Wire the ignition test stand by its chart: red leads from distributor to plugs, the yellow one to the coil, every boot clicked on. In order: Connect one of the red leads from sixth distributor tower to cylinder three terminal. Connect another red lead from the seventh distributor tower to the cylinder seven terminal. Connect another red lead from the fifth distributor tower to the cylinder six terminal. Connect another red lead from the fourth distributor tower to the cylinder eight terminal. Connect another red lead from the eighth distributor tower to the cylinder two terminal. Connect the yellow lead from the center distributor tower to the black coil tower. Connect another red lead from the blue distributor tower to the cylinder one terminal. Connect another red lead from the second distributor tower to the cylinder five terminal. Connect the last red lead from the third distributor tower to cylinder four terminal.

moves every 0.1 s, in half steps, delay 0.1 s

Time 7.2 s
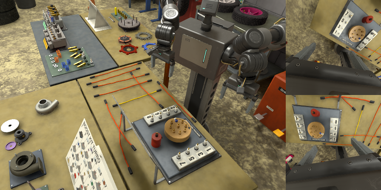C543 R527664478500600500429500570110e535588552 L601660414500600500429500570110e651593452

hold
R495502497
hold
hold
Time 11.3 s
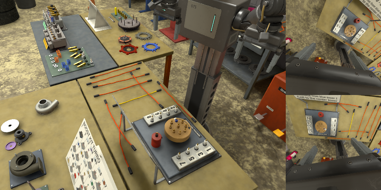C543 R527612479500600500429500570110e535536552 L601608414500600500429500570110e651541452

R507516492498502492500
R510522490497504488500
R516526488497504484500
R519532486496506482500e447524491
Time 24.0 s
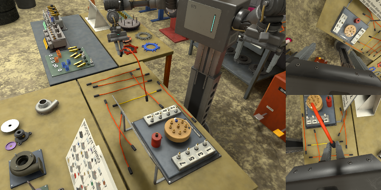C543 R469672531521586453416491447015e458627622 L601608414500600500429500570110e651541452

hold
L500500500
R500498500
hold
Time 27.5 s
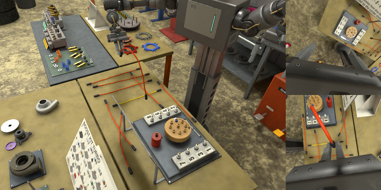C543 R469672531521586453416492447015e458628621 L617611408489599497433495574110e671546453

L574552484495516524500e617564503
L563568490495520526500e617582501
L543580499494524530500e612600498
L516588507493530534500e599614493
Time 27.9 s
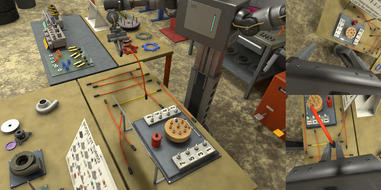C543 R469672531521586453416492447015e458628621 L629621405473596496443487581110e689557453

L483594518494534536500e581628486
L451592529492538537500e559634479
L421584540490542539500e537640471
L394568550487544542500e515640466
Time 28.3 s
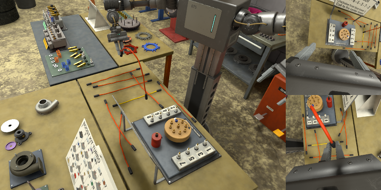C543 R470672531521586453416492447015e458628621 L624640410449586501469480593110e706582451

L376552562485546542500e489636459
L366532572484546540500
L365512583484546540500e456606456
L370498588484544538500e446584459
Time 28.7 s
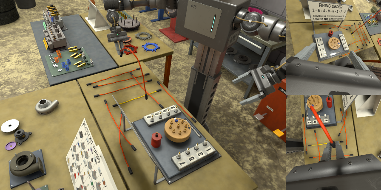C543 R470672531521586453416492447015e458628621 L599649423428568514506487599110e705610443

L380484590481540535500e438566458
L396476588483536532500e437554463
L416474582486532528500e442542470
L435474569489526523500e447530475
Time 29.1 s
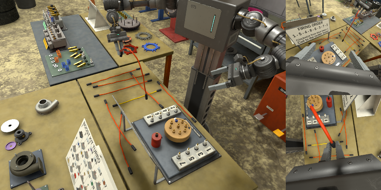C543 R469672531521586453416492447015e458628621 L576646441419552528535504594110e693625434

L453478555491520516500e461520482
L470484539494514511500
L484492522497508507500
hold
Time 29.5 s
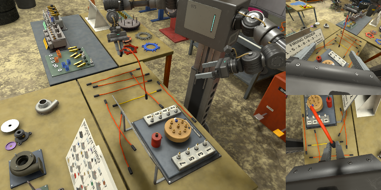C543 R469672531521586453416492447015e458628621 L566642452418545536546514587110e683630429

hold
hold
hold
L497512503500502498490
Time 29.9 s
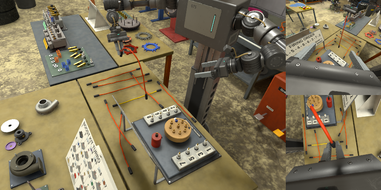C543 R469672531521586453416492447015e458628621 L566642452418545536546514587110e683630429

L490530508499508494500
L481556516498512490500
L474574522495516487500
L471586527495516485500
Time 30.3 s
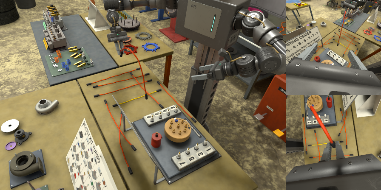C543 R469672531521586453416492447015e458628621 L564650454423549540552513584100e679633428

L470588531495512485500
L469588537495508485500
L470584539495506485500
L470582541495504487500
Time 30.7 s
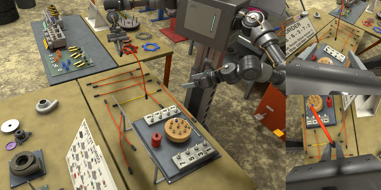C543 R469672531521586453416492447015e458628621 L557668460432558544560510579100e666642426

L468582542495502487500
L467582544497500486500
L463580545497498488500
L463578547495498489500
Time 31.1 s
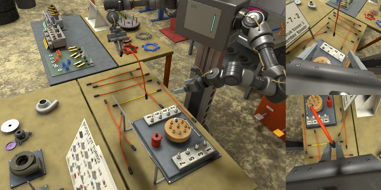C543 R469672531521586453416492447015e458628621 L551684469438565544562506578100e654651427

L463574547495498489500
L462574549495498487500
L458574550495498487500
L456572551495500489500e430536526
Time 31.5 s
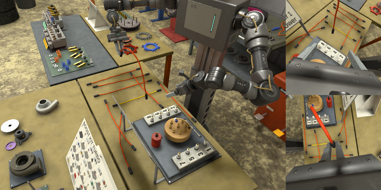C543 R469672531521586453416492447015e458628621 L543700479443571541561503579100e641660431

L457572548497500488500
L459570548497498488500
L463564545498498490500
L471550535496500493500
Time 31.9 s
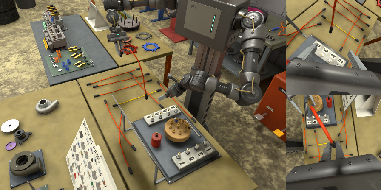C543 R469672531521586453416492447015e458628621 L534714489449576540561500579100e627668438

L480532523497500495500
L490516512
hold
hold
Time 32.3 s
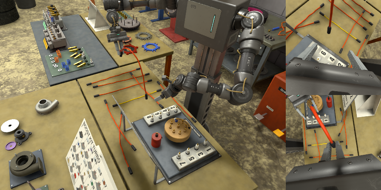C543 R469672531521586453416492447015e458628621 L530721493452579539561499579100e620672442

hold
hold
hold
L488508501500500500460
L472520504500500500460
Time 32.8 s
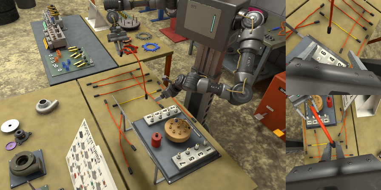C543 R469672531521586453416492447015e458628621 L530721493452579538561499579100e620672442

L450536507498500498460
L437546510498502498460
L432542515498502500460
L437534522498500500500
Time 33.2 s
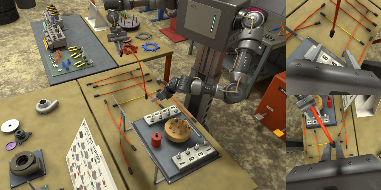C543 R470672531521586453416492447015e458628621 L521727494452579538562499579066e612674447

L445520528
L456508532498500500500
L467502526
L478500519
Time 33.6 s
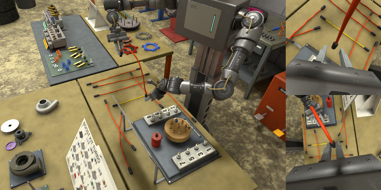C543 R469672531521586453416492447015e458628621 L510732499453580538562500578040e601675454

L488500509
hold
hold
L502500500500500500460
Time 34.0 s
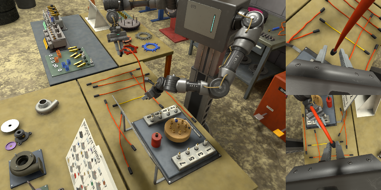C543 R469672531521586453416492447015e458628621 L507732502452580537562500578040e598675456

L500500500
L500500500
hold
hold
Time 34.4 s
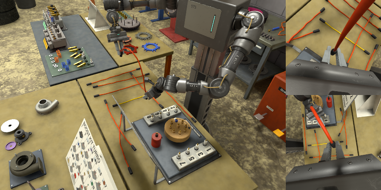C543 R469672531521586453416492447015e458628621 L507732502452580537562500578015e598675456

hold
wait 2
R510506490500502500500e499496496 L508498490500498500500
R524512476498504498500e497492486 L518494478500494500500
R544524456498506498500e495490477 L534490460500488500500
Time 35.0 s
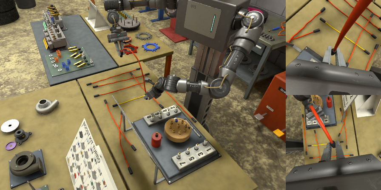C543 R470673530521586453415492448015e458628621 L507732501452580537561500579014e599675456

R560532438496510499500e493492460 L546488447500484502500
R570538427496512499500e495508440 L553488435498482502500
R572538427495512497500e500526433 L555486433498482502500
R569538430495510497500 L553486435498482500500
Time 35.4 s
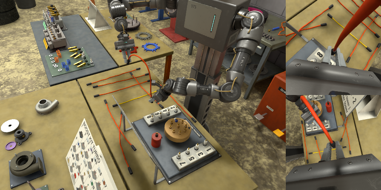C543 R482680518519584450412492454015e457627613 L517729490447579531552501585014e610675450

R565538433495510497500 L550488440500482500500
R565538431495510497500 L550488440500482502500
R566540426493512497500 L553486435500482502500
R565540424493512497500 L555486433500480502500
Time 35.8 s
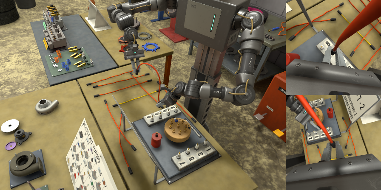C543 R495688503517582446408493461015e458635598 L527727477443579523541502591014e624674443

R567544424495510497500 L554486431500480502500
R565544424495510497500 L555488433501482504500e577482477
R561542425495512497500 L555488435499482504500e578480481
R561542425493512495500 L555490433499480504500e577480485
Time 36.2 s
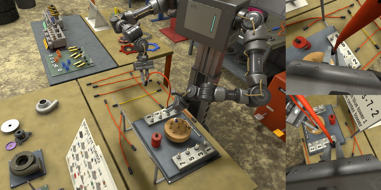C543 R509697488514580442405493468015e464645581 L538724463439578516528502596014e639672439

R561542425493512495500 L555492433501480504500
R561544425493510497500 L559496432501482504500
R561542423495510497500 L559500432501482504500
R561544423495510497500 L558506430501482506500
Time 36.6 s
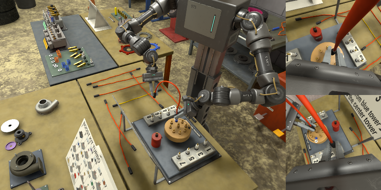C543 R521705472512577438403495476015e474655567 L550723449435576508515503599014e655668437

R559544424493512497500 L558510430501482506500
R556542426493510497500 L557514432501482506500
R554540429493510495500 L555516435501484504500
R554540429495510495500e565524451 L555520435501484504500
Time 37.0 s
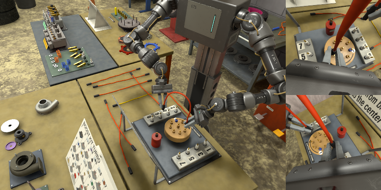C543 R533714456509575434401497483015e487664555 L562725435432573500502502600014e669664438

R552540431495510495500e567518451 L553520435499484506500
R549536434493508497500e564512455 L550520440499486506500
R543532444493508497500 L546518447501488504500
R530522459 L533512464500490502500
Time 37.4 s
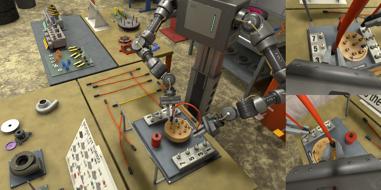C543 R544722443507572431401499490015e500668546 L572729422430571493492501600014e679661440

R517514476498504498500 L518508478500494502500
L507502492
R502502498
hold
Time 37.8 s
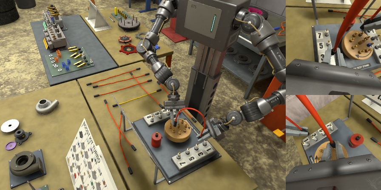C543 R547725438505571430400500492015e507669541 L576730418429570491488501599014e681659440

R500498500 L500500500
hold
hold
hold
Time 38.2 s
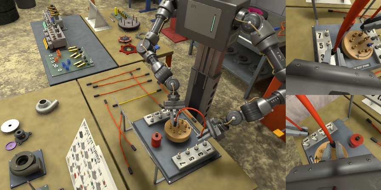C543 R547725438506571430400500492015e507669541 L576730418429570491488501599014e681660440

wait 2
R500510500498500500500 L498508502
R500520502 L497516503498500502500
R500526502498500500500 L497522503
R500524502 L498522502
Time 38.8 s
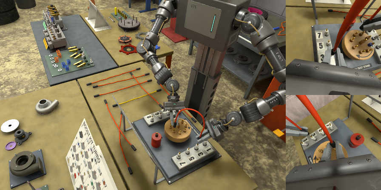C543 R547727438505571429400500492015e508670542 L575732418429569491489501599014e681661441

R502524502 L500522502
R500522502 L500522502
R500520500 L500522502
R500520500 L500520502
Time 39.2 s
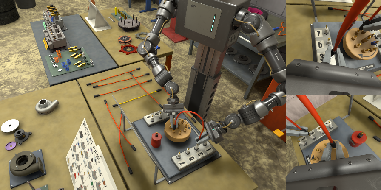C543 R547732438505570429400500492015e509672543 L575737419429569491488501599014e680663442

R500522502 L500522500
R500524502 L498524500
R498530502 L500530502
R498534500502498500500 L498534502
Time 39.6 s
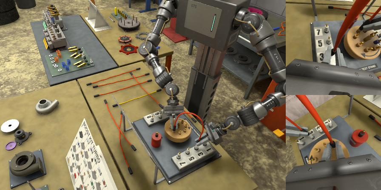C543 R547734438505569428400500493015e511673543 L575739418428569490488502599014e679665443

R498534500 L498534502
L498530502503500497500
R498526500 L498526502
hold
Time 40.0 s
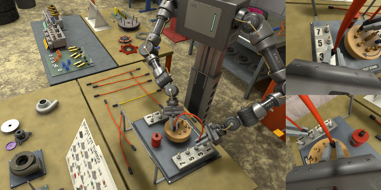C543 R547736438506568427400500492015e511674543 L575741418427568489488502599014e679666444

hold
hold
R498512500e499494494 L498512502
R498500500e492490493 L498498502
R498496500 L498496502
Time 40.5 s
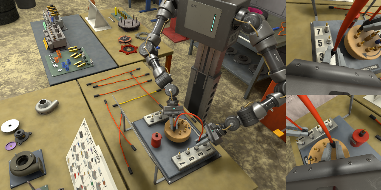C543 R547736438506569428400500492015e510673543 L575741418428569490488502599014e679666444

hold
hold
hold
hold
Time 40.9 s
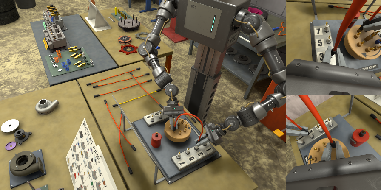C543 R547736438506570429400500491015e510673543 L575741418429569490488501599014e679666443

R498496500500502500510 L498494502500500500514
R498496500498502500509
hold
R501500504
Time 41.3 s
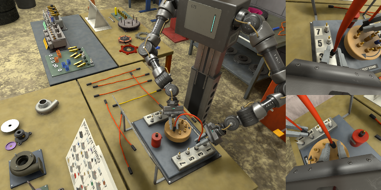C543 R547735438505570429400500492025e510672542 L575740418428569490488501599027e679666443

hold
hold
hold
hold
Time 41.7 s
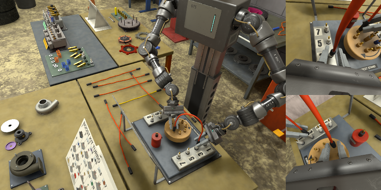C543 R547735438505570429400500492024e510673543 L575740419428569490488501599028e679665443

hold
R498492509 L507494503
R498482519 L515486503
R493468534 L529472502
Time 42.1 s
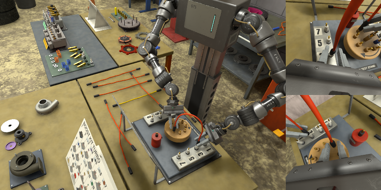C543 R547734440505570429400500492024e509673544 L577739419429569490488501599028e681664443

R488460548502498500500 L540464506
R465466557504496501500 L551466507
R447478559507496503500e438486542 L551476509e543454499
R425492559509494502500e432480546 L542488505
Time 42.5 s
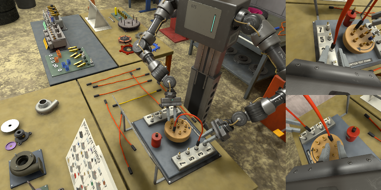C543 R543728449506571430400499491024e501673550 L585733420429569490488501599028e687658443

R415500560509492502500e433478549 L529498504
R409506561511492502500e436478553 L515502503
R407504561511492504500e440474554
R409504561511492504500e444472553
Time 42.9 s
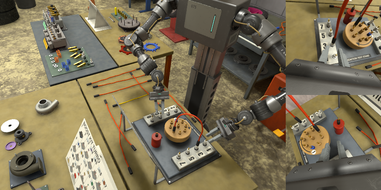C543 R526727461508576435401498486024e488669560 L590732420429569490488501599028e692653443

R409504563511492504500e448472554
R409504563511494502500e450470554
R411504560509494502532
R412506558509492502500
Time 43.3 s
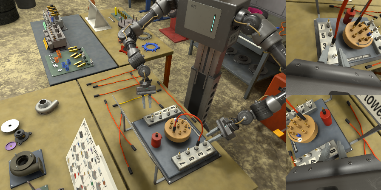C543 R507728474509580441402497481024e477663571 L590732420428569490488501599028e692653443

R416504557509492502500 L500500500
R414504558511492502500
R413506560511492502500
R411504560511492502500e472466539
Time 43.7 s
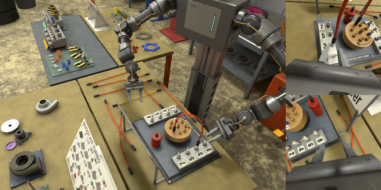C543 R490729486511584447403497475056e470658581 L590732420428569490488501599028e692653443

R409504561509492504500e474464539
R411504560509492502500
R411504560509494502500
R411506562511494502500
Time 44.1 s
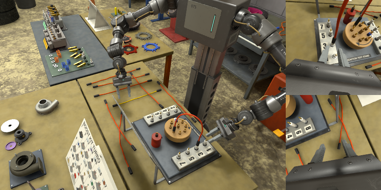C543 R470730500513588453405498469056e464650590 L590732420429569490488501599028e692653443

R409506563511492502500
R411504560511492502500
R409504561509492502500
R410504559509492502500
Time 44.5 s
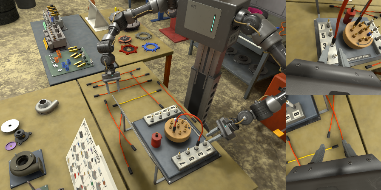C543 R454731511514590460406499465056e462646593 L590732420429569490488501599028e692653443

R419506559509492502500
R436502545506494501500
R457502530506496501500
R478500513
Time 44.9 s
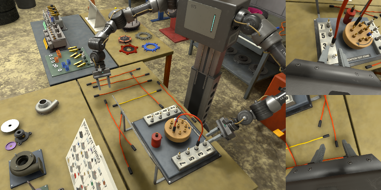C543 R439732521516592465408500460056e461642592 L590732420429569490488501599028e692653443

hold
hold
hold
hold
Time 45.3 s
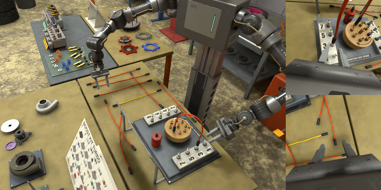C543 R437732522515593466409500459056e461642590 L590732420429569490488501599028e692653443

R500502500
R500508500e498502502 Le502502498
R500516500e498510502 L500498500e505504497
R500522500e498522502 Le507508494
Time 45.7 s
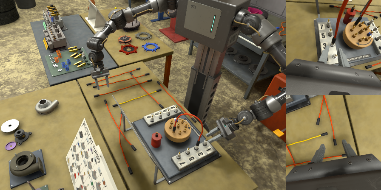C543 R437733522515593466409500459056e461642590 L590733420429569490488501599028e692653443

R500528500e500530502 Le509510494
R500534500e500536502 Le509512494
R500540500e500538502 L500498500e509514494
R500542500e500542500 Le509514494
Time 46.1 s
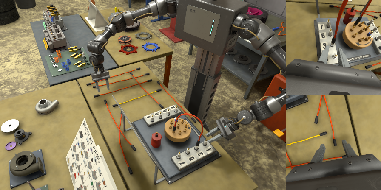C543 R437740522515593466409500460056e461649590 L590732421429569490488501599028e694656442

R500540500e500542502 Le509514494
R500538500e500540502 Le507514494
R500536500e500536502 L500500500e507514496
R500530500e500530500 L500500500e505512497
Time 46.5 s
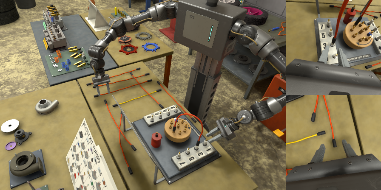C543 R437748522515593466409500460056e461656590 L590732421429569490488501599028e696658441

R500522500e500522500 Le503510497
R500514500
hold
hold
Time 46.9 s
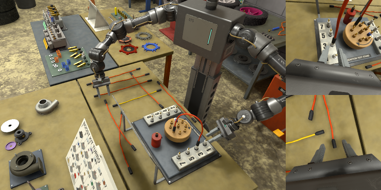C543 R437752522515593466409500460056e461661590 L590732420429569490488501599028e696660440

hold
L500502500
R500502500
hold
R502508500500500500476
R502520502
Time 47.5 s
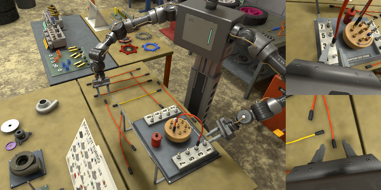C543 R437752522515593466409500460056e461661590 L590732420429569490488501599028e696660440

R503536503500502500500
R505548503
R504552501498502500500
R502546500
